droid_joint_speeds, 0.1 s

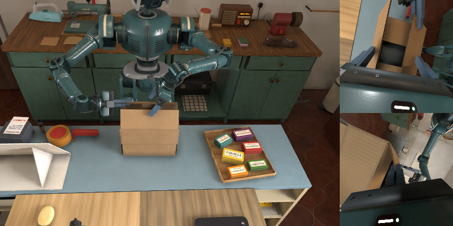R joints 69 44 -72 80 148 -78 -30, 463 -98 228, -33 90 -27, -59 2 80, 3. L joints 95 28 -84 84 110 -73 145, 515 14 263, 2 -50 -86, -100 1 -3, 110. Torso joints 453. Base. Camera 1386 -13 1056, -71 9 -69, 7 100 6

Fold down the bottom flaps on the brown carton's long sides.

[0.00, 0.00, 0.00, 0.00, 0.00, 0.00, 0.00, 1.00, -0.04, 0.00, -0.02, 0.01, -0.04, 0.04, -0.02, 0.15, 0.000, 0.000, 0.000, 0.00]
